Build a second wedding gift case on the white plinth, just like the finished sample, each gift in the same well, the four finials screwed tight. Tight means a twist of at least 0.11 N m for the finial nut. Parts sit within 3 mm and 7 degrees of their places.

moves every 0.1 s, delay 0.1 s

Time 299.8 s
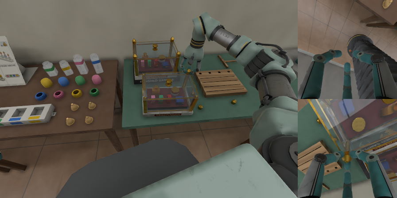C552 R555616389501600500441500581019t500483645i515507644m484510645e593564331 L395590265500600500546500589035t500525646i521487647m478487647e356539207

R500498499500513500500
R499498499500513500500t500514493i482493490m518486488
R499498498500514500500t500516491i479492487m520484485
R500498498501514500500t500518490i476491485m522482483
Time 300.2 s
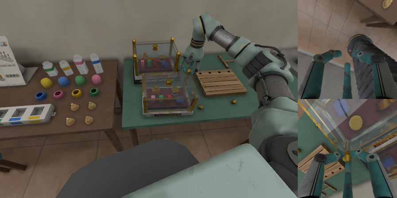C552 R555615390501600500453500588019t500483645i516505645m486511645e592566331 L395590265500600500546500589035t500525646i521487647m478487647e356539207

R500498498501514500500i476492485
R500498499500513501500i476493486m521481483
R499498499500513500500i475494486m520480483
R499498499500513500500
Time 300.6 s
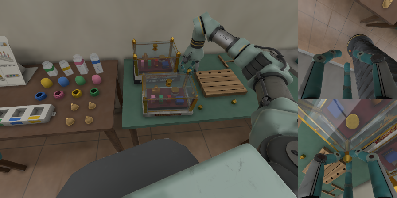C552 R555616389500600500466500594018t500484644i516504644m487513645e592567331 L395590265500600500546500589035t500525646i521487647m478487647e356539207

R499498499500512500500m519478483
Ri475496486m519477483
hold
Ri475498486m518476483
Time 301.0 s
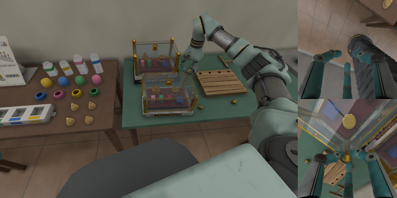C552 R555616390500600500478500597018t500483644i515503644m487513645e592567331 L395590265500600500546500589035t500525646i521487647m478487647e356539207

hold
Ri475499486m518475482
hold
Ri475500487m518473482
hold
R501497499
Ri476501488m518473482
hold
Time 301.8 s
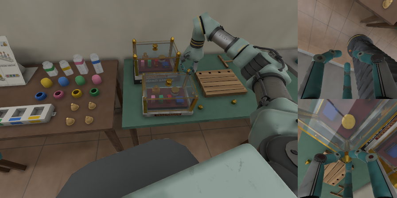C552 R555615390500600500479500598018t500483644i514504644m486512645e592567331 L395590265500600500546500589035t500525646i521487647m478487647e356539207

hold
Rt500514493i482498491m517480486
Rt500505498i494500498m506493497
Rt500499500i501500500m499500500
Rt500498500i502501500m498501500
Rt500497500i502502500m497500500
hold
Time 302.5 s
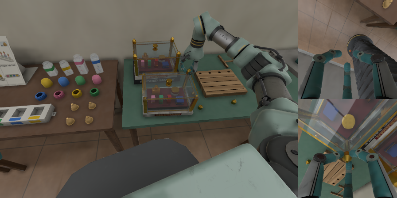C552 R555615390500600500479500598023t500481645i516505644m484514646e592567331 L395590265500600500546500589035t500525646i521487647m478487647e356539207

Rt500499500
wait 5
R500500499t500498500i502503501m498500500
Rt500497501i503504501m497499500
Ri504505502m497499501
R500500499t500497502
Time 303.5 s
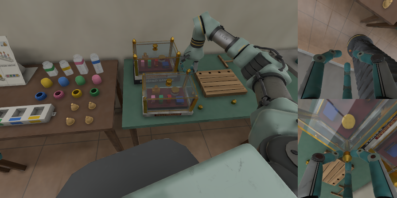C552 R555615390500600500479500598027t500478645i518508645m481513646e592567331 L395590265500600500546500589035t500525646i521487647m478487647e356539207

Rt500498501i502503501m498500501
hold
hold
R500492499
R500483498t500496500i504502500m496502500
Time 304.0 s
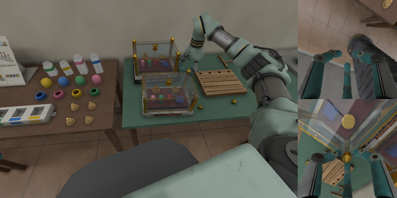C552 R555615390500600500479500598034t500475647i521512646m479513647e592567331 L395590265500600500546500589035t500525646i521487647m478487647e356539207

R502471497500498500500t500492500i507504500m493504500
R507464496500495500500
R517470493500487500500
R529482489500478500500
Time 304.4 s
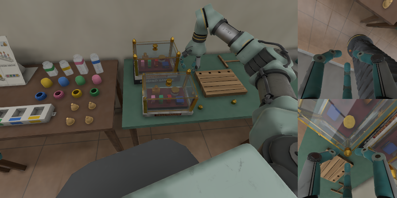C552 R556607389500600500477500597047t500468647i527516646m473516647e593563331 L395590265500600500546500589035t500525646i521487647m478487647e356539207

R545500485500466500500
R557515481500457500500 L501499499
R567527478500449500500
R572535476500445500500
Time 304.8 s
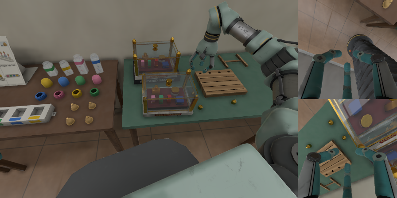C552 R569607385500600500444500583049t500467647i528516646m472517647e602560326 L395590265500600500546500589035t500525646i521487647m478487647e356539207

R574540475500443500500
R574542475500442500500
R575542475500442500500
R575542475500442500500
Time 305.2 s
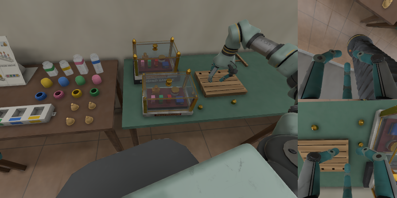C552 R592620378500600500407500536050t500467647i528516646m472517647e616561314 L395590265500600500546500589035t500525646i521487647m478487647e356539207

R574541475500443500500
R571540476500445500500
R564535478500450500500
R554530481501458500500
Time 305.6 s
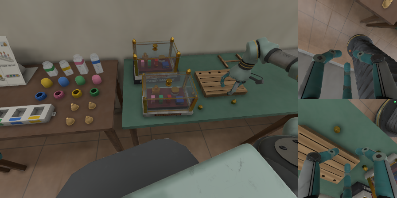C552 R614633370500600500403500476050t500467647i528516646m472517647e624560303 L395590265500600500546500589035t500525646i521487647m478487647e356539207

R541521486501468500500
R528514490501478500500
R516507494
R508503497500494499500
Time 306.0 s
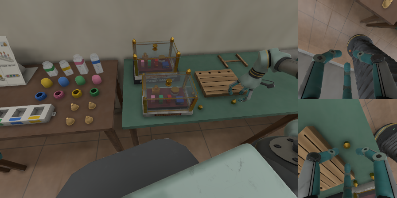C552 R627640366500600500417500445050t500467647i528516646m472517647e626560299 L395590265500600500546500589035t500525646i521487647m478487647e356539207

hold
hold
hold
hold
R500507499
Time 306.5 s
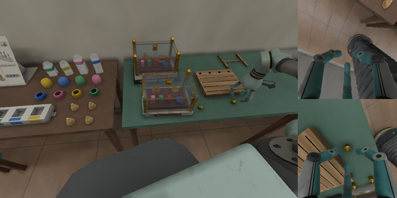C552 R628641366500600500419500442050t500467647i528516646m472517647e627560299 L395590265500600500546500589035t500525646i521487647m478487647e356539207

R500515498500501500500
R500526498
R501532498
R501531499
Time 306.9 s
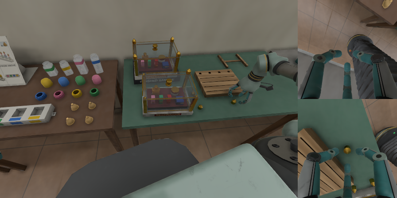C552 R628646366500600500418500443050t500467647i528516646m472517647e626562300 L395590265500600500546500589035t500525646i521487647m478487647e356539207

R500525499
R500515499
hold
hold
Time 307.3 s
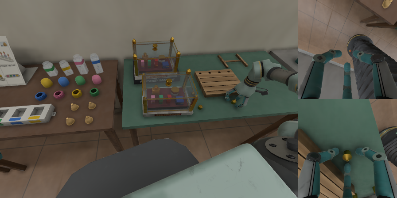C552 R628654366500600500418500443050t500467647i528516646m472517647e624566301 L395590265500600500546500589035t500525646i521487647m478487647e356539207

Rt500504500i497498500m504497500
Rt500512500i490494500m511493500
Rt500512500
Rt500512500i490494500m511494500
